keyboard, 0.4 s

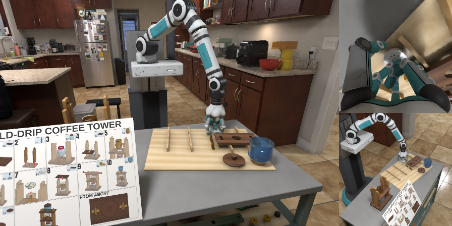R 232 477 942, -1 100 0, -18 0 -98, 74, tips 0 -45 146, -20 7 93, 26 36 146, -26 37 146, 10 3 128. Base. Camera 502, -1 37 93, 100 2 0

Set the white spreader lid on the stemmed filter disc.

> f1 x13 thumb 0 12 0 middle -4 -6 1 ring 4 -6 1
